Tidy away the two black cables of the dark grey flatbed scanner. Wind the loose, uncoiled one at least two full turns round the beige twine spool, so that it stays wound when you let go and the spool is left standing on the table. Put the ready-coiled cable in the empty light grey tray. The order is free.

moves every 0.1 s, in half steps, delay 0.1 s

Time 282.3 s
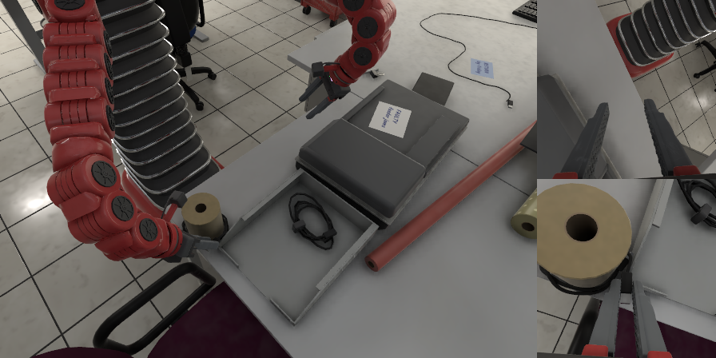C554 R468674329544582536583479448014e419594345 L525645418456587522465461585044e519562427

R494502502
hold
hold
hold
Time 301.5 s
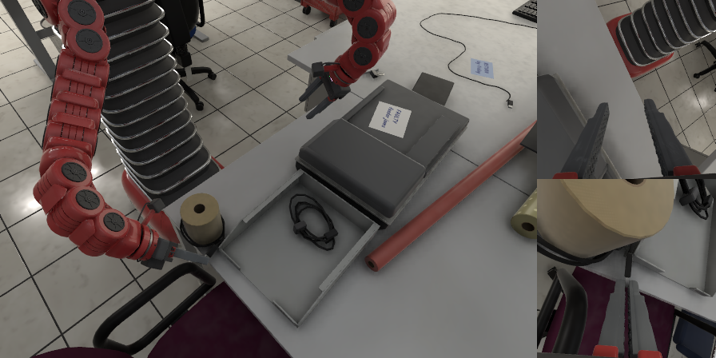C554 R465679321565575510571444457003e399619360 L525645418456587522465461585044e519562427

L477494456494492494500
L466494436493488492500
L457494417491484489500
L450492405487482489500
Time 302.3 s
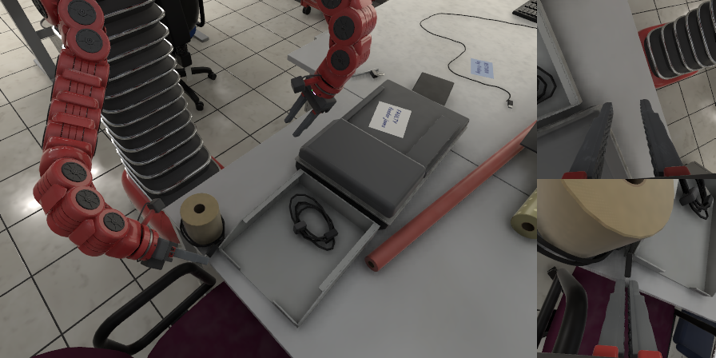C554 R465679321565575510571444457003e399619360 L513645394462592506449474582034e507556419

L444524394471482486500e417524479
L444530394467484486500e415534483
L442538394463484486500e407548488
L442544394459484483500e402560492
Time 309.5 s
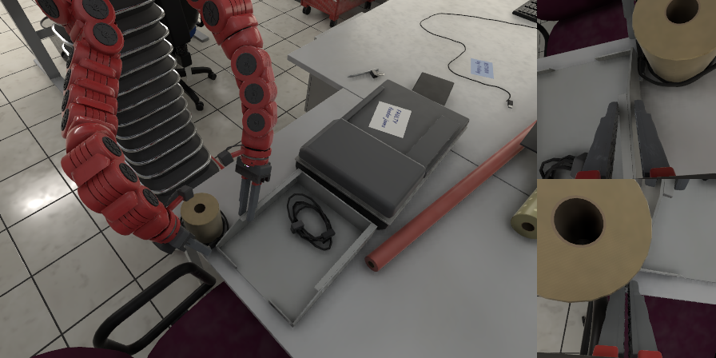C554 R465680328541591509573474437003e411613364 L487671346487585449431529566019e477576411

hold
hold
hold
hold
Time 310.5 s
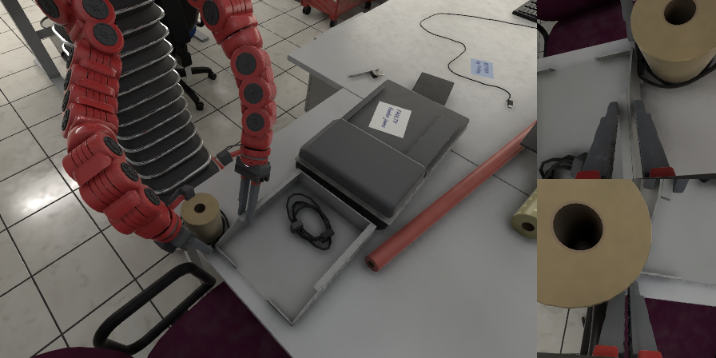C554 R465680329541591510573474437003e411613364 L487671346487585449431529566019e477576411

R500490504
R500488504502504498500
R498486502502504498500
R496486500502504496500
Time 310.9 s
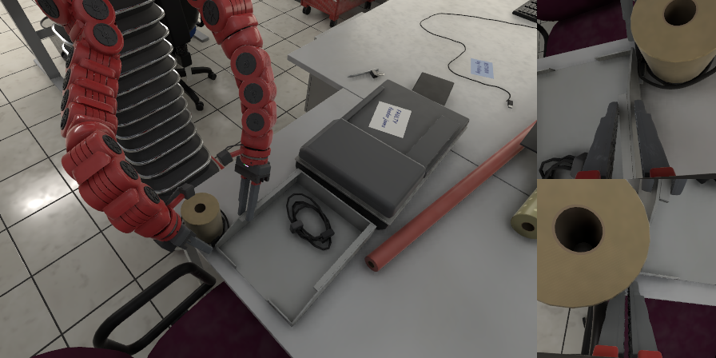C554 R465679329541591510572474435003e410613364 L487671346487585449431529566019e477576411

R492488498502502494500
R490490495502502492500
R489494491502500492500
R489494489501498490500 L498498504
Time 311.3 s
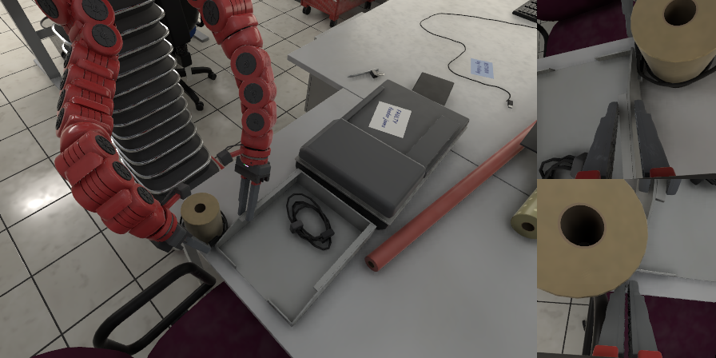C554 R464678328544589510570473434003e407613363 L487671346487585449431529566019e477576411

R489496489499496488500
R489498489495494488500
R489500489493492486500
R493500488491492483500
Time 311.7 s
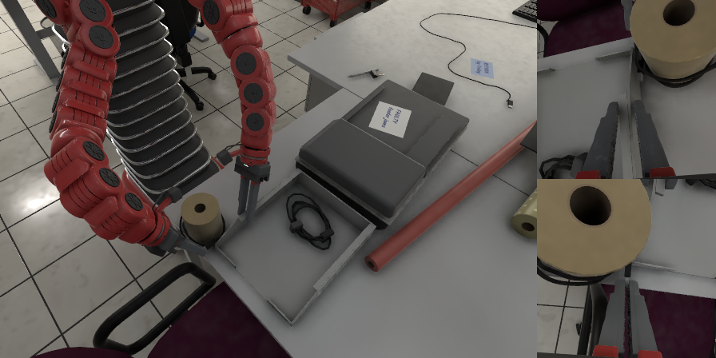C554 R462678326549586510570468437003e404614362 L487671347487585449431529566019e477576411

R493500488491490483500
R495498490491490483500 L498498504
R495498492491492487500
R498498494493494492500
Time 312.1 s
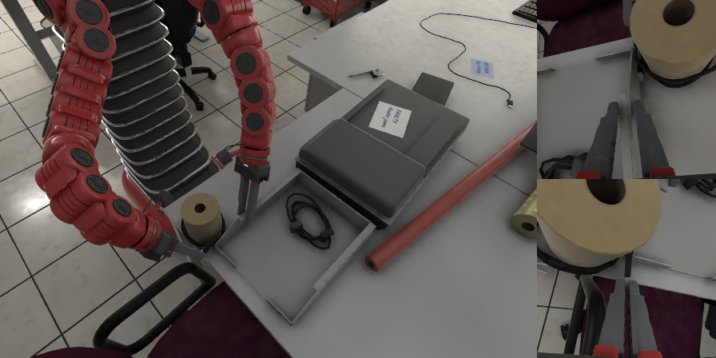C554 R461678324556582509570459442003e400617362 L487671347487585449431529566019e477576411

R498498498496496494500 L498498504
hold
hold
R500498502
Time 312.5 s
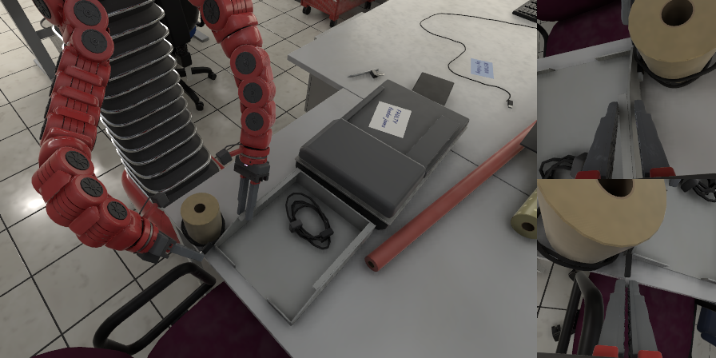C554 R461679323558581509570456444003e399617362 L486671347487585449431529566019e477576411

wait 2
R500498502498500500500
R500500500496498498500
R500502500492498496500
R500504498489496491500
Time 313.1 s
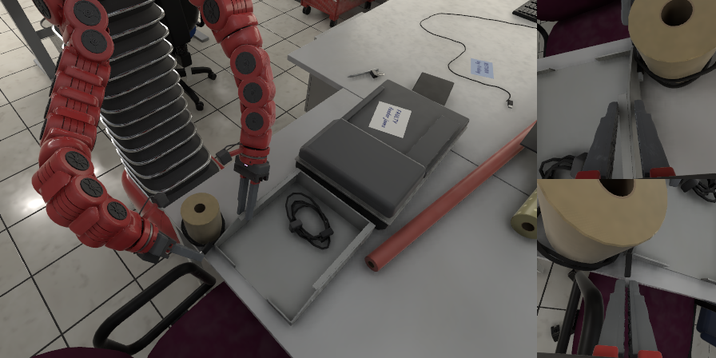C554 R461679323558581509570455445003e398618362 L486671347487585449431529566019e477576411

R500506498487496489500
R500508498485496487500
R500508498485496485500
R502508500483496483500
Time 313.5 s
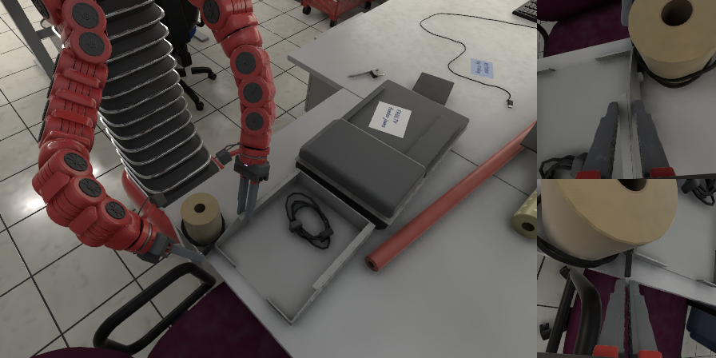C554 R461680323562578505569448450003e394622364 L486671347487585449431529566019e477576411

R504506500483496483500
R504504500483496485500
R504504500485496487500
R504504500487496489500
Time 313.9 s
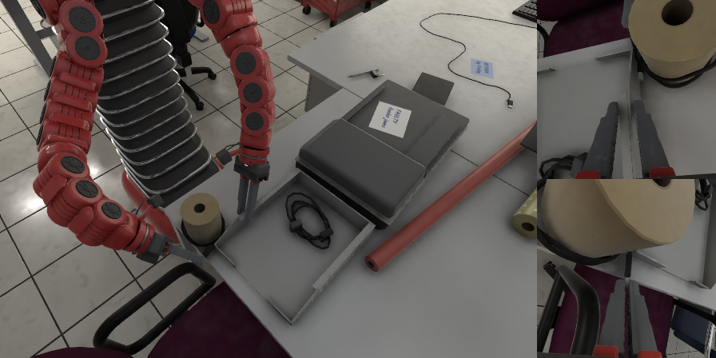C554 R462681322569573500565438456003e390627366 L486671347487585449431529566019e477576411

R506502500491496491500
hold
R506498502
R504498502498498498500
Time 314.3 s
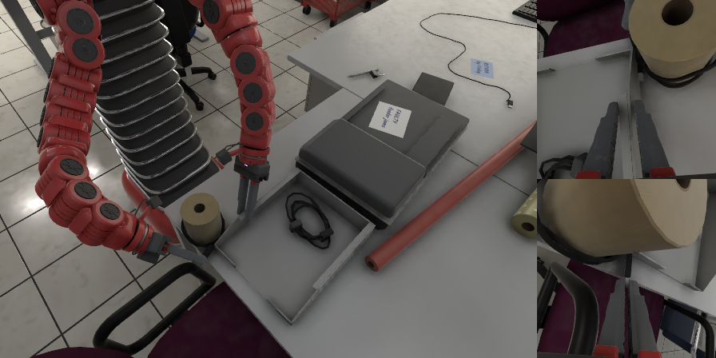C554 R462682322572570499564434460003e389628367 L486671347487585449431529566019e478576411

hold
hold
hold
hold
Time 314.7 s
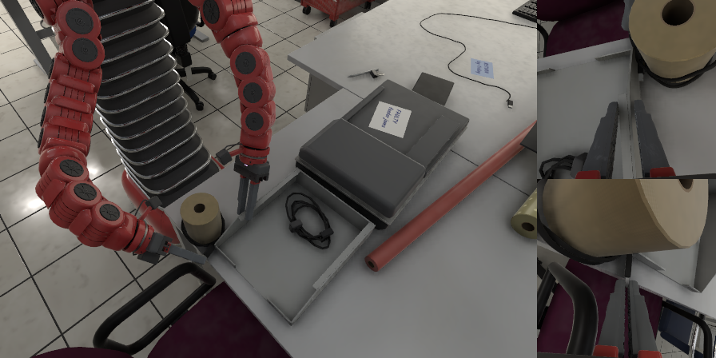C554 R463682323572569499563433461003e389629367 L486671347487585449431529566019e478576411

R504498502
R506498500
hold
hold
hold
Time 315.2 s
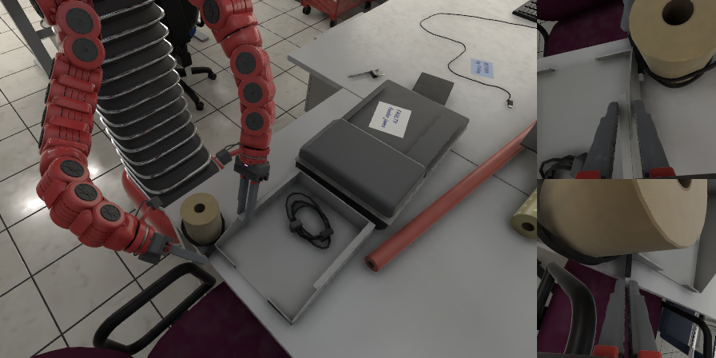C554 R463682322572569499563433461003e390628367 L486671347487585449431529566019e478576411

R502498502500502502510
hold
hold
R500498502498500500500
hold
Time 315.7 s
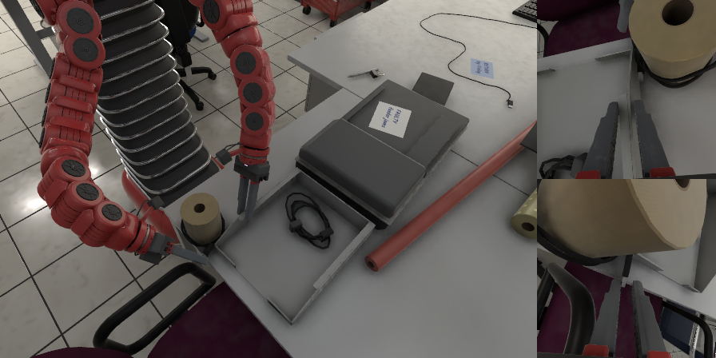C554 R463682322572570499564434461013e390628367 L486671347487585449431529566019e477576411

hold
R500498502500500500500
hold
hold
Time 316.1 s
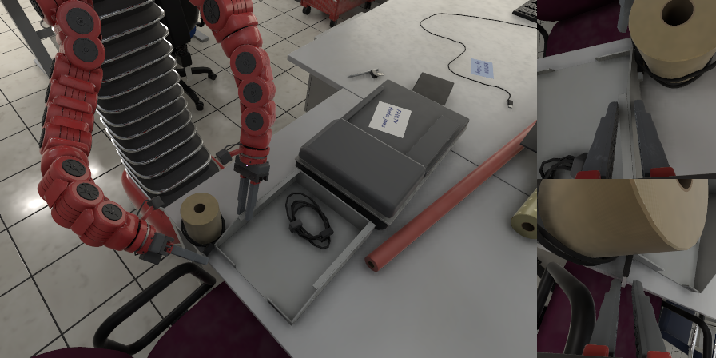C554 R463682322572569499564433461013e390629367 L486671347487585449431529566019e478576411

hold
hold
R498498502
R496498500
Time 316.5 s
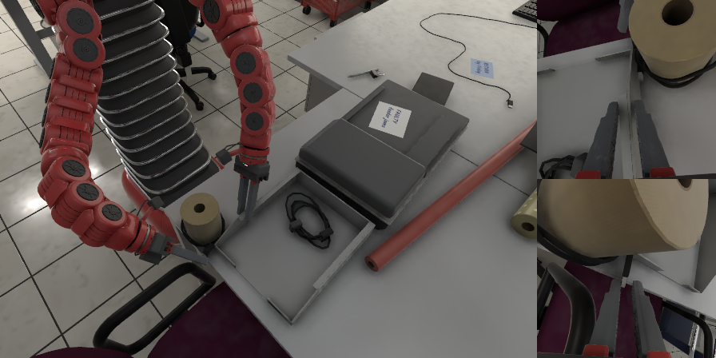C554 R463682322572569499564433461013e390628367 L486671347487585449431529566019e478576411

R494500498
R492498494
R489496489
R487492485
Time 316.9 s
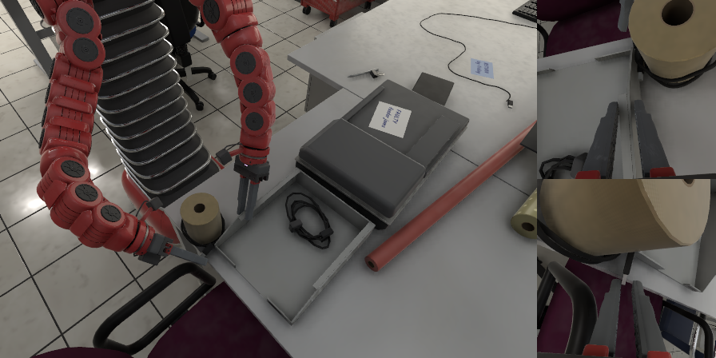C554 R463683322572569499564433461013e390628366 L486671347487585449431529566019e478576411

R485490483
R487490485
R489490489
hold
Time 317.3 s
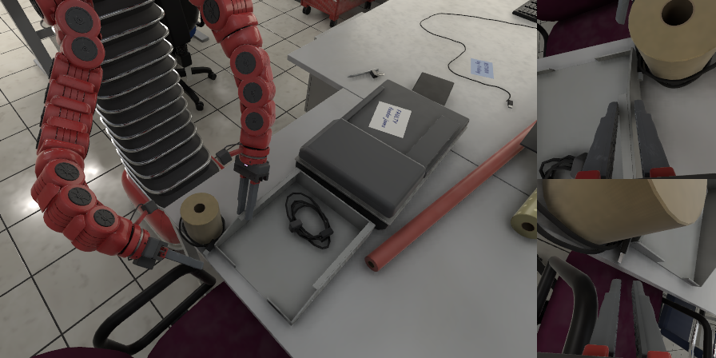C554 R460682319572569499564433461013e390627365 L486671347487585449431529566019e478576411

hold
hold
hold
L500498502500500500515
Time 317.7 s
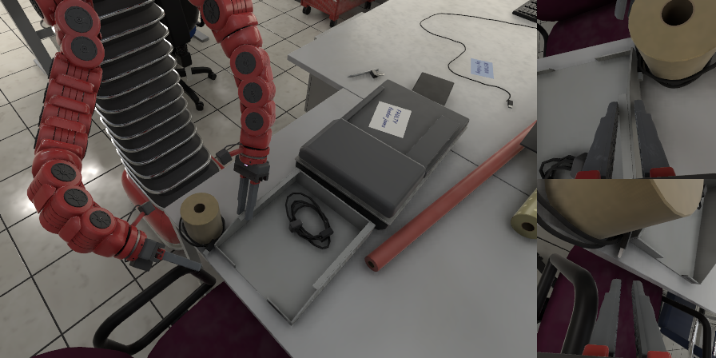C554 R460681318572569499564433461013e389626364 L486671347487585449431529566019e478576411

hold
hold
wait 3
R494492500 L502492504502502500500
R486486499 L504484506506502502500
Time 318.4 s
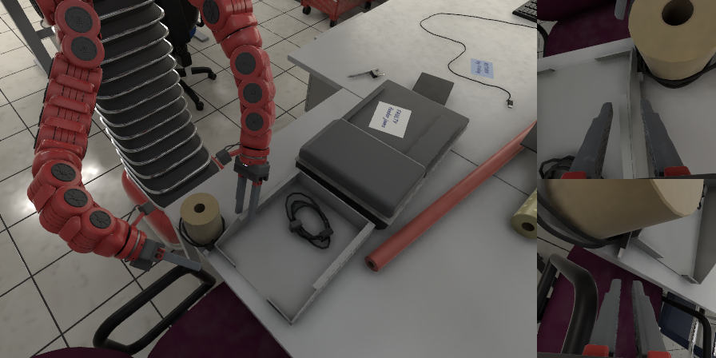C554 R460681318572569499564433461013e389626364 L486671347487585449431529566034e477576411

R474474496 L507472512512506505500
R462464496500500500540 L511460521516508507540
R450450495500500500540 L518448533521510509540e516468495
R444438495500500500540 L525440546525510510540e504480498
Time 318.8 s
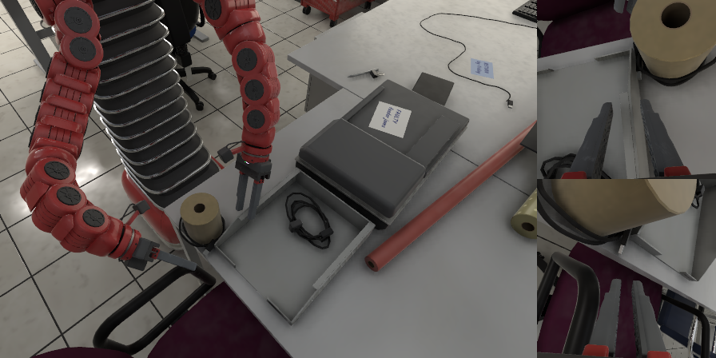C554 R456678317572570498564433461022e385625364 L487667348483587454432524570039e480571410

R440428494500500500540 L532432562531512510533e496490500
R438422494500500500537 L536430574533512510500
R438412496 L543420589535514510500
R434402496 L548414603537514512500
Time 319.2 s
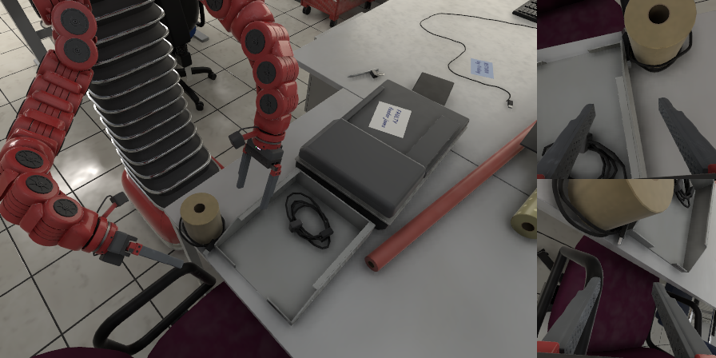C554 R447667316572570498564434461079e376619363 L492658357476592469436509576080e480569411

R430394496 L555408616537516514500
R430390498502498498500 L557406624539516514500
R438400498 L549416609533514512500
R452420497 L537434590527510512500
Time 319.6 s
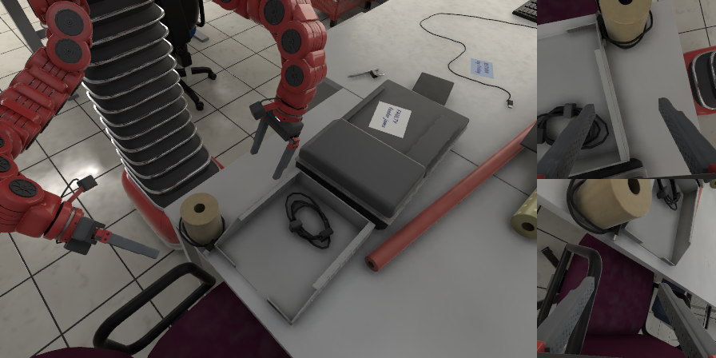C554 R437652316572570498564433461080e367611362 L500644373469594488442490581080e487564414

R470446500e483472489 L524456560518508507500e542470503
R484470499e492488494
R494486502
hold
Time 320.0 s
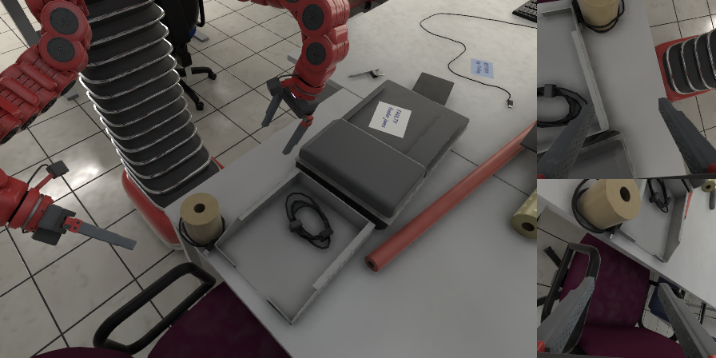C554 R432644315572569499564433461080e364607361 L504638382465594499445481581080e492561414

hold
hold
hold
hold
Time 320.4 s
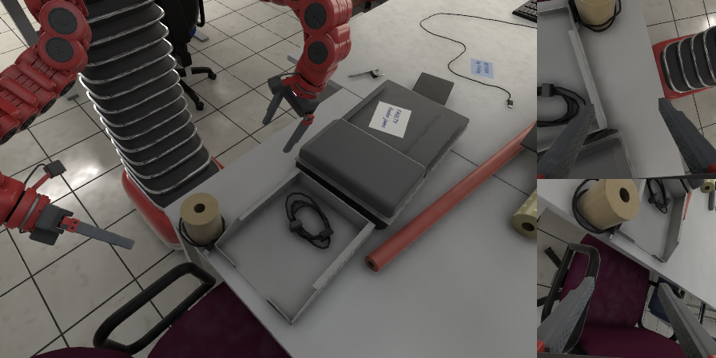C554 R431644315572569499563433461080e364607361 L504637383465594499446480581080e492561414

hold
hold
hold
hold
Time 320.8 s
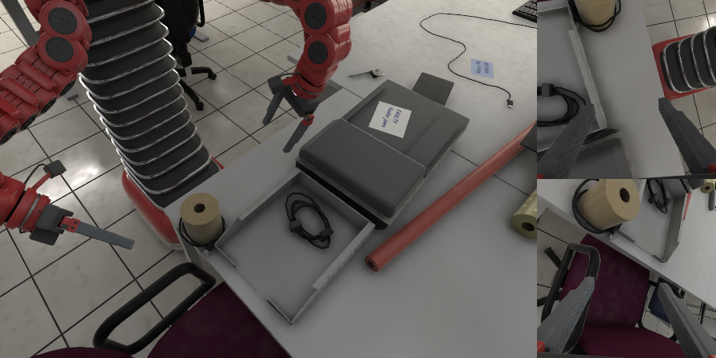C554 R431644315572569499564433461080e364607361 L504637383465594499445480581080e492561414

hold
hold
hold
hold
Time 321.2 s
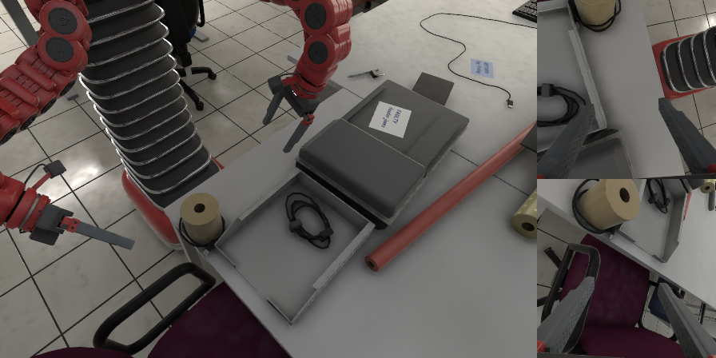C554 R431644315572569499564433461080e364607361 L504637383465594499445480581080e492561414

done
